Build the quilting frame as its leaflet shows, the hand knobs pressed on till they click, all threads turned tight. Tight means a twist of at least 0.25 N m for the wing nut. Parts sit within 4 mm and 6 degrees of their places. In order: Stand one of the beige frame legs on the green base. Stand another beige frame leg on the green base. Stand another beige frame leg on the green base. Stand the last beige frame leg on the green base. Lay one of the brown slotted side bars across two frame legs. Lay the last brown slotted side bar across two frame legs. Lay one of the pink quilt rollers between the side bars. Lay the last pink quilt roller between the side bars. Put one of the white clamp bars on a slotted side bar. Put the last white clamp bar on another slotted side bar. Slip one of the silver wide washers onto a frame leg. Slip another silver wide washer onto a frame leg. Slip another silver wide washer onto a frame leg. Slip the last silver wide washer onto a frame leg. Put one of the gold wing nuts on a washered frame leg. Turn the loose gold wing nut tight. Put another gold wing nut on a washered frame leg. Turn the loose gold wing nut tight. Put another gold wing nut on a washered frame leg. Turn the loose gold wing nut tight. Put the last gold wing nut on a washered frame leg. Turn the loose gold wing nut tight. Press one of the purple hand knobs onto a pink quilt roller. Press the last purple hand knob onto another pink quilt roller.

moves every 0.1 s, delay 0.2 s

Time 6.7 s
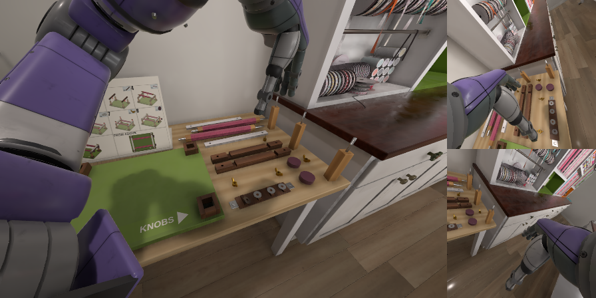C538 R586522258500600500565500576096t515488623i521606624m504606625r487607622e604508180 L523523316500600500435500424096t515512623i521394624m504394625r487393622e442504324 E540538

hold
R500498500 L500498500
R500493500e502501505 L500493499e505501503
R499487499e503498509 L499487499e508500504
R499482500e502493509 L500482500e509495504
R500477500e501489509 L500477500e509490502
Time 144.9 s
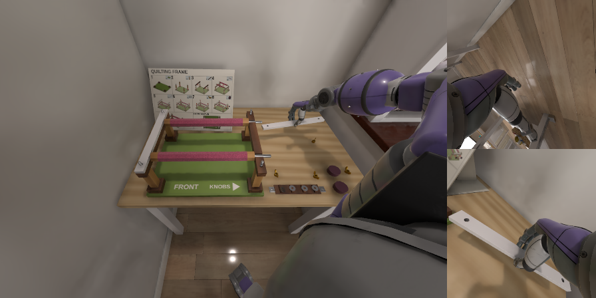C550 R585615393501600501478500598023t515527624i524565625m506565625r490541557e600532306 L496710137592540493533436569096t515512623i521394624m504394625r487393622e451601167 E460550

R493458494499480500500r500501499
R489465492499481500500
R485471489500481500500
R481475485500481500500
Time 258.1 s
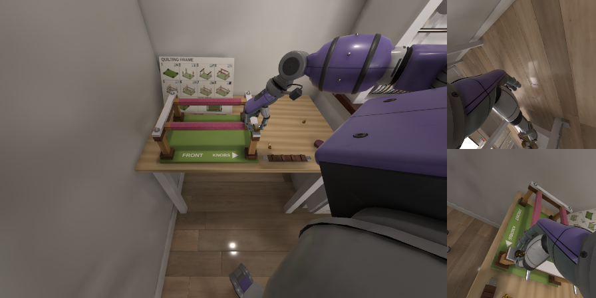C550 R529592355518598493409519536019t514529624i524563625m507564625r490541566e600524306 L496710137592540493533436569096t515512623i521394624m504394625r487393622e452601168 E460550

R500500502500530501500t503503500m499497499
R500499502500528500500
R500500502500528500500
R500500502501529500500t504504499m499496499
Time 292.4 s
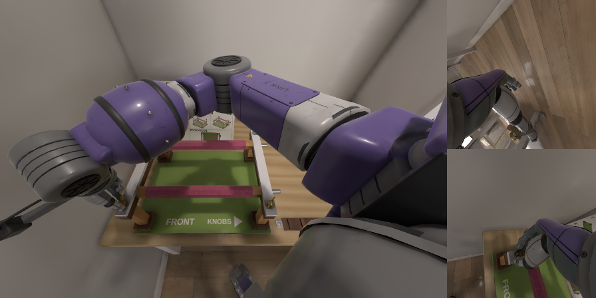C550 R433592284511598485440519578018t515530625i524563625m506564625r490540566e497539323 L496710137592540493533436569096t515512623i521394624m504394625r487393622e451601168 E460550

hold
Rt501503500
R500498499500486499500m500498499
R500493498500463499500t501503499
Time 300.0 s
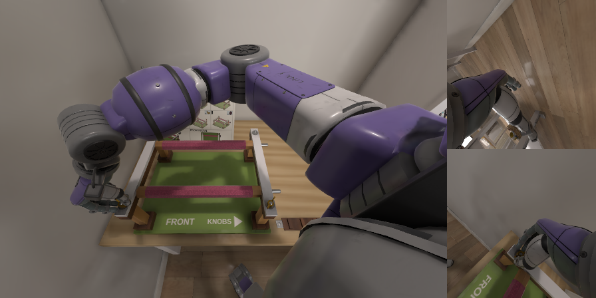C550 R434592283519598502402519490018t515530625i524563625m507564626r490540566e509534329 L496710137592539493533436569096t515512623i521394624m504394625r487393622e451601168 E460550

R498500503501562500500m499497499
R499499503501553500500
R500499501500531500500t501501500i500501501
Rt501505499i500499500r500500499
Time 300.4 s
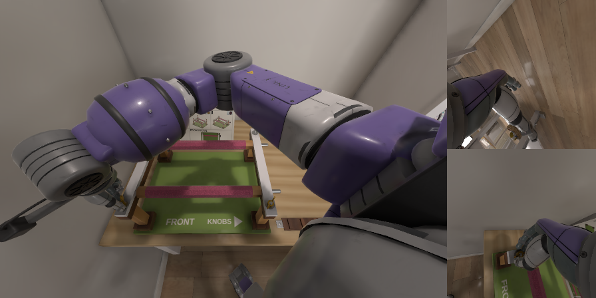C550 R433592284513598487430519568018t515529624i524563625m507563625r490540566e500536325 L496710137592540493533436569096t515512623i521394624m504394625r487393622e451601168 E460550

Rt501509498i499497499m500496499r500500497
hold
R500498499500491499500t500505499r500500497
R500494498500468500500t500501500i501500500m500499499r500500497e515489510
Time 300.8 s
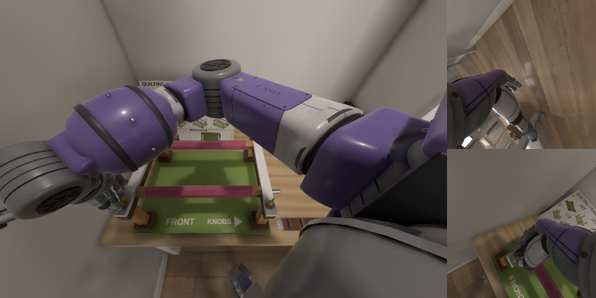C550 R433592284509598484451519585016t515531624i523562625m506562625r490540565e496538322 L496710137592540493533436569096t515512623i521394624m504394625r487393622e451601168 E460550

R500490498500448500500e525485516
R502489498500440500500i500501500m500501500r500501498e528487516
R502490497500438500500t500496501i500503501m500503501r500500505e527492514
R502493497499438501500e522496510
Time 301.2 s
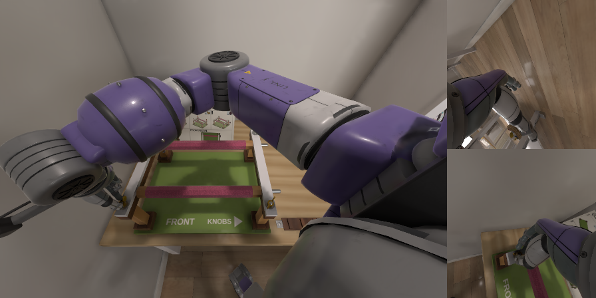C550 R433590283515598489422519559011t515534623i524560624m506560624r490540561e501535326 L496710138592540493533436569096t515512623i521394624m504394625r487393622e452601168 E460550

R501497499499457501500
R500500500499481501500
hold
hold
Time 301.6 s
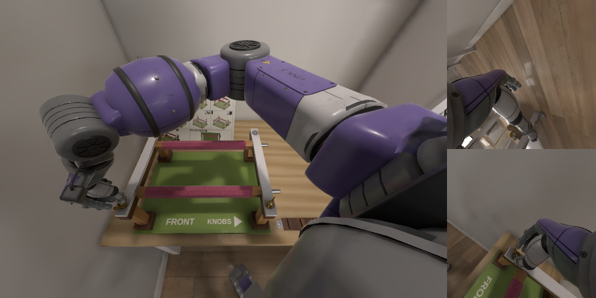C550 R434587283518598503403518484017t515531624i524563625m506563625r490540566e510533330 L496710137592540493533436569096t515512623i521394624m504394625r487393622e451601168 E460550

hold
R501500500500485500500
R501500499500469500500
R501499500500461500500
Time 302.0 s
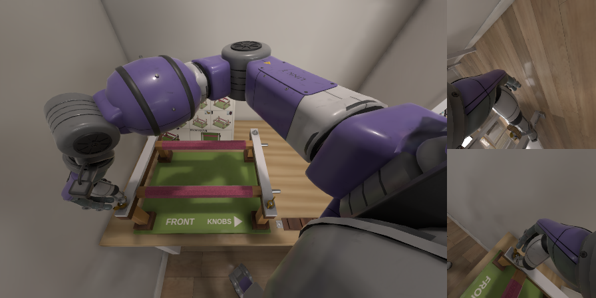C550 R434587283518598504404518477017t515531624i524563625m506563625r490540566e510533330 L496710137592540493533436569096t515512623i521394624m504394625r487393622e451601168 E460550

R502499500500460500500
R503500500500454500500
R503500500500446500500
R502500501500439500500e476505488
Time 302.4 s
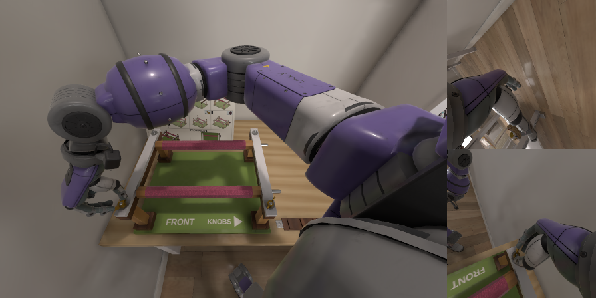C550 R434587283513598512427518434018t515530624i524563625m506563625r490540566e509534330 L496710137592540493533436569096t515512623i521394624m504394625r487393622e451601168 E460550

R502500501500438500500
R502500502500439500500
R502501503501439500500e468498480
R501502503501437500500
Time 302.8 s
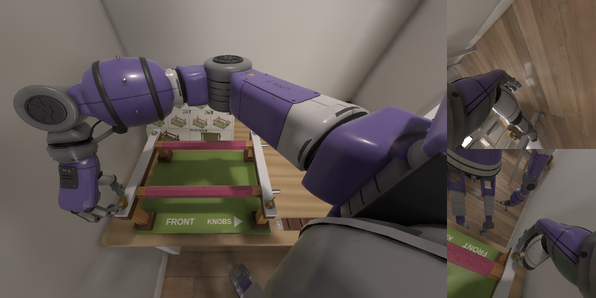C550 R435587284499598518501518402018t515530624i524563625m506563625r490540566e501537325 L496710137592540493533436569096t515512623i521394624m504394625r487393622e452601168 E460550

R500503503501440499500
R500510502501459499500
R500515502501486500500e494503495
R500513500501519500500e507505506
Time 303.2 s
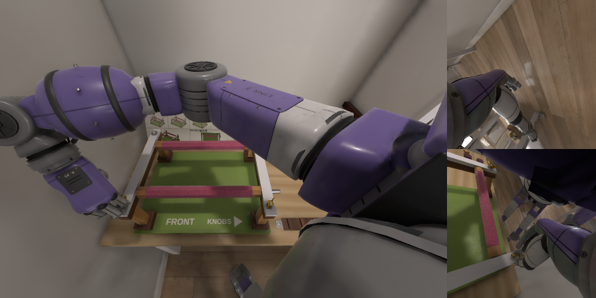C550 R435588284486598511575517436018t515530624i524563625m506563625r490540566e489537317 L496710137592540493533436569096t515512623i521394624m504394625r487393622e452601168 E460550

R500505499501546500500e518505514
R500501497501559500500e527506519
R499499498500563500500
R499500498500562500500e531502520
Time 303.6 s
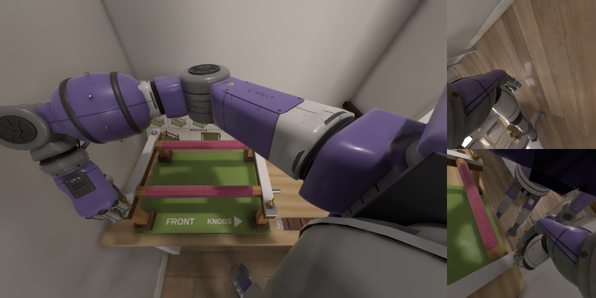C550 R435592284493598517538519409018t515530624i524563625m506563625r490540566e494539320 L496710138592540493533436569096t515512623i521394624m504394625r487393622e452601168 E460550

R498500498500563500500t501501500
R497500499500561501500m500499500
R497500499500560501500e524492512
R497500500500559501500t502502500
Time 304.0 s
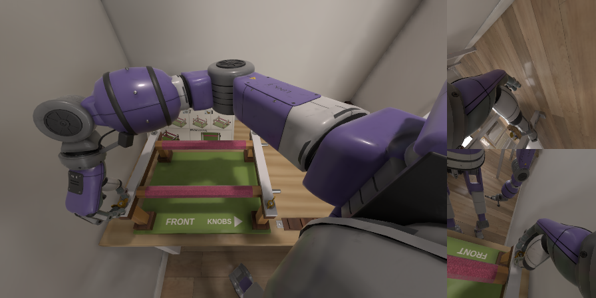C550 R435592283509598517455519413019t514530625i524563625m506564625r490540566e506539327 L496710137592540492533436569096t515512623i521394624m504394625r487393622e451601167 E460550

R497500500499557501500m500498500e511504504
R497500501499558501500
R498500501500559501500
R498500502501559500500m500498499
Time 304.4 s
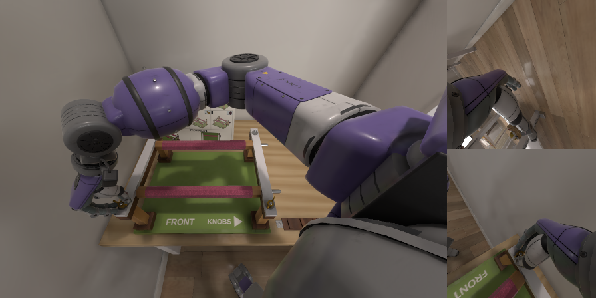C550 R434592283518598507408519465018t515530625i524563625m506564626r490540566e510538329 L496710137592539493533436569096t515512623i521394624m504394625r487393622e451601168 E460550

R498500502500561500500
R498500503500563500500t501501499e473501486
R499500503500562500500
R499500502501549500500t501502499m499498499e475502485
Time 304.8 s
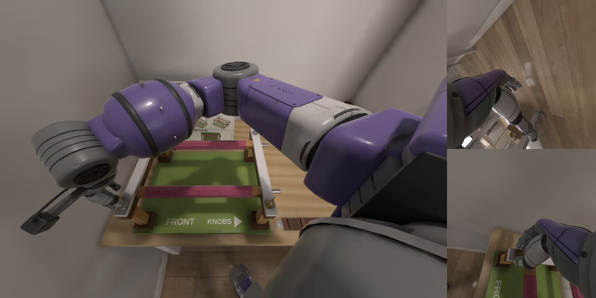C550 R433592283515598489419519555018t515530625i524563625m507564625r490540566e503541326 L496710137592540493533436569096t515512623i521394624m504394625r487393622e451601168 E460550

R500500501501525500500
Rm499498499
hold
hold
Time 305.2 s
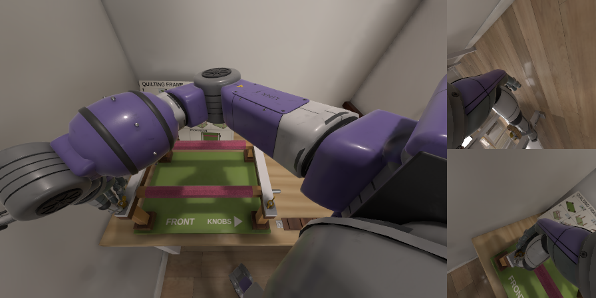C550 R433592284509598484450518585018t515530624i524563625m506563625r490540566e497542322 L496710137592540493533436569096t515512623i521394624m504394625r487393622e452601168 E460550

R500495499500476499500m500498500
R500490497500451499500
R501487497500438500500e530485519
R502489497499438500500t499499501m501501500e528487516
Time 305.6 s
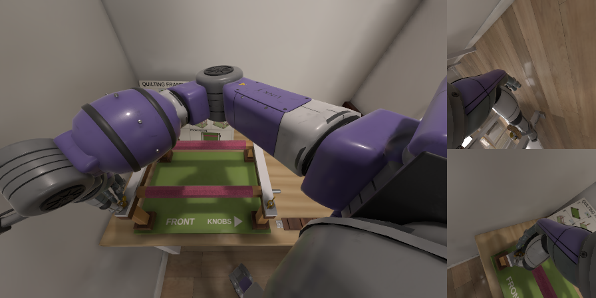C550 R433591284513598487434518572016t516531624i524563625m506562625r490540566e498541323 L496710137592539493533436569096t515512623i521394624m504394625r487393622e452601168 E460550

R502492498499438500500e524492512
R502497498499440500500m500502500e517498508
R502499499499440501500
R503500500499439501500
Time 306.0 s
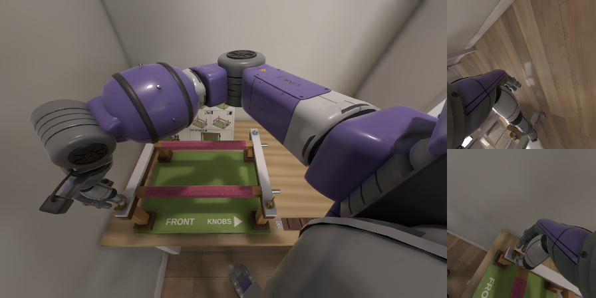C550 R434587283519598501402519497017t515531625i524563625m507562625r490540566e508536329 L496710137592540493533436569096t515512623i521394624m504394625r487393622e452601168 E460550

R503499500499440500500
R503500500499438500500
R502500500499438500500
R502500501500437500500
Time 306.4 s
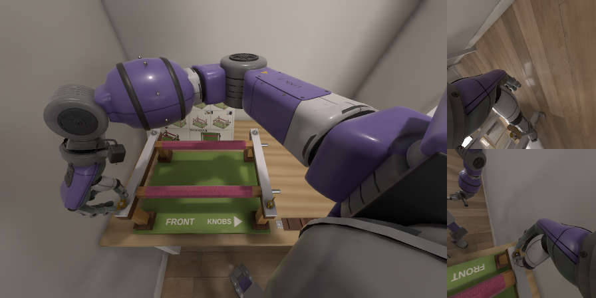C550 R435587283512598515439519423018t515530625i524563625m506563625r490540566e509537329 L496710137592540493533436569096t515512623i521394624m504394625r487393622e451601168 E460550

R501500502500437500500e468498482
R501500503500438500500
R501501503501439499500
R501503503501439499500e471486480
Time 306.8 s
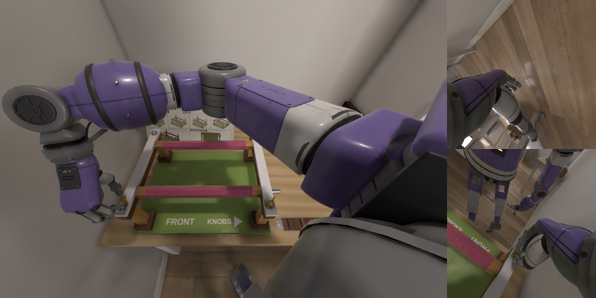C550 R435587284496598517521518404018t515531625i524563625m506563625r490540566e498539323 L496710137592540492533436569096t515512623i521394624m504394625r487393622e451601168 E460550

R500509502501458500500e482485487
R500515501501483500500e493496494
R500513500501516500500e505506504
R500507499501543500500e517508514
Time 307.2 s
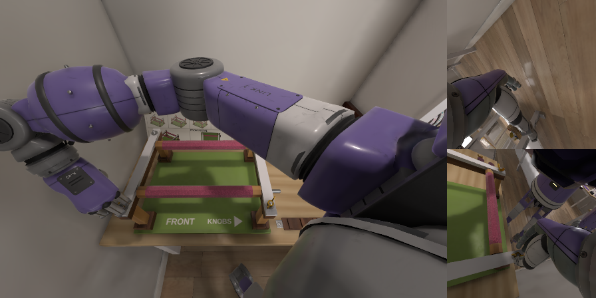C550 R435590285485598511578518440018t515531625i524563625m506563625r490540566e488536316 L496711138592540493533436569096t515512623i521394624m504394625r487393622e452601168 E460550

R500501498500558500500e526510519
R500499497500563500500
R498499498500562500500m500499500
R497500498500562501500
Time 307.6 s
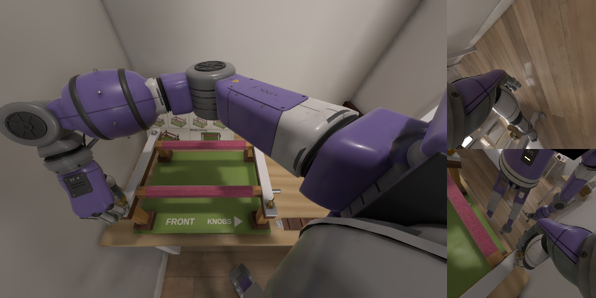C550 R435592284495598518530519407019t514530625i524563625m506564625r490540566e493538320 L496710137592540493533436569096t515512623i521394624m504394625r487393622e451601168 E460550

R497500498499561501500t502501499m500498500e529495516
R498500499499561501500
R497499500500558501500m500498500
R497499500500555501500e510486505
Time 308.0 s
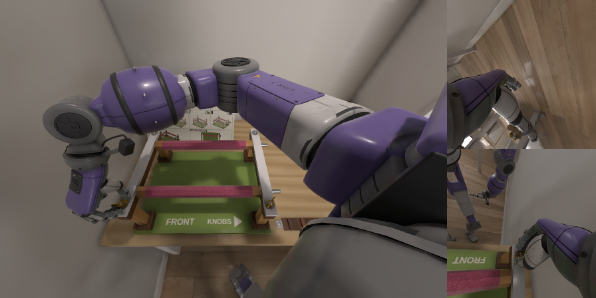C550 R435592283512598515439519423019t514530624i524563625m506564626r490540566e507538328 L496710137592540493533436569096t515512623i521394624m504394625r487393622e451601168 E460550

R497500501500554501500t501502500
R498500501500556501500m500498499
R498500501500557500500t501502500e487499495
R498500502500560500500
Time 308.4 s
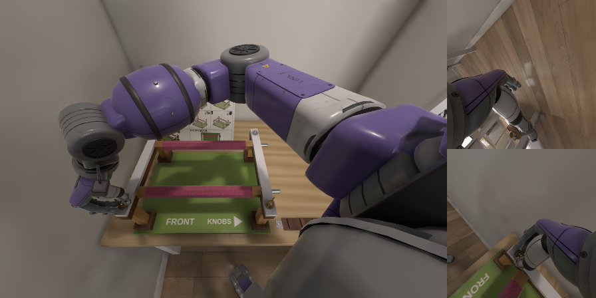C550 R434592283518598504404519480018t515530624i524563625m507564626r490540566e510534330 L496710137592540493533436569096t515512623i521394624m504394625r487393622e452601168 E460550

R498500503500561500500m499497499
R499500503500561501500e472505484
R499500503501555500500
R500500502501533500500m500497499
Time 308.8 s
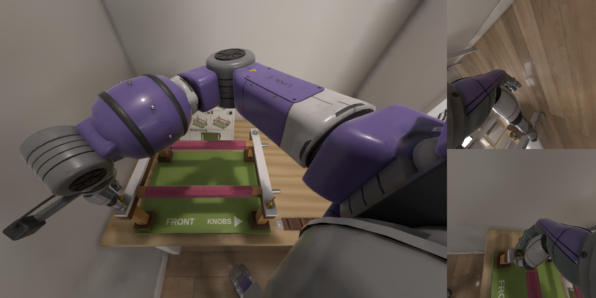C550 R433592283515598489421519559018t515530624i524563625m506564626r490540566e503535326 L496710137592540493533436569096t515512623i521394624m504394625r487393622e451601168 E460550

R500500500
R500500500500502500500
Rm500498499
Rt501503500
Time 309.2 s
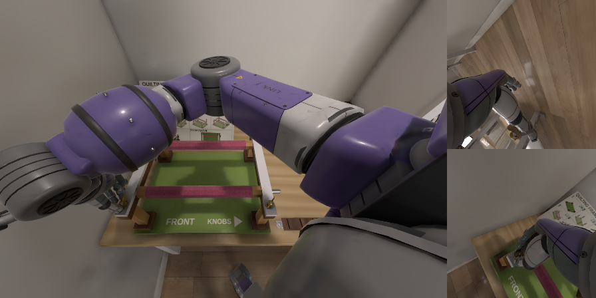C550 R433592284509598484450518585018t515530624i524563625m506563625r490540566e496537322 L496710137592540493533436569096t515512623i521394624m504394625r487393622e452601168 E460550

R500498499500492499500
R500494498500471499500
R501490498500450500500t501502499m499499499e525487516
R502488498500440500500m500501500e530486518
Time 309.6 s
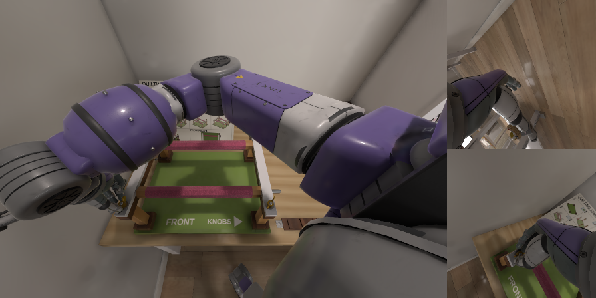C550 R433591283512598486437519575016t515532625i524563625m506561625r490540566e498536323 L496710137592539493533436569096t515512623i521394624m504394625r487393622e452601168 E460550

R502489498499438500500t499498500e528490515
R501493497499439500500m500502501e523496511
R502497498499440501500e516500507
R502499499499442501500
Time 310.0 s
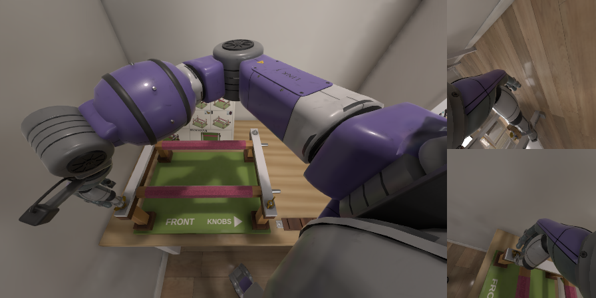C550 R434587283519598500402519501016t515531624i524563625m506563625r490540566e508532329 L496710137592540492533436569096t515512623i521394624m504394625r487393622e451601168 E460550

R503500500499443500500
R502500500499443500500
R502500500499442500500
R502500501500439500500
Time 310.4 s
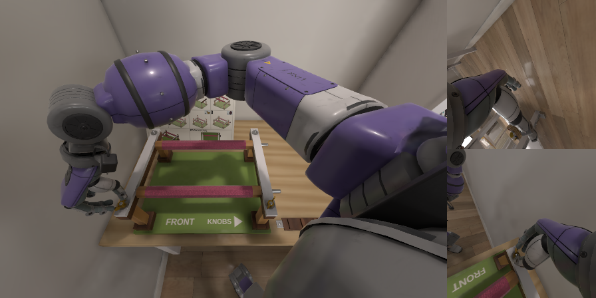C550 R435587283513598514432519430017t515531624i524563625m506563625r490540566e508534329 L496710137592540492533436569096t515512623i521394624m504394625r487393622e451601167 E460550

R503500502500437500500e472504485
R502500502500438500500
R501500502500437500500
R501502502501437499500e468496478
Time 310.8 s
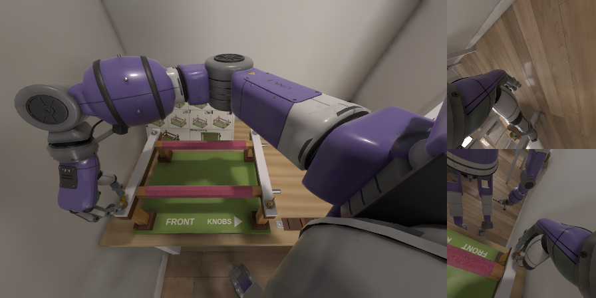C550 R435587284498598518509518402017t515531624i524563625m506563625r490540566e498537324 L496710137592540493533436569096t515512623i521394624m504394625r487393622e451601168 E460550

R501503503501439499500
R500509503501456500500
R500516502501481500500
R500514501
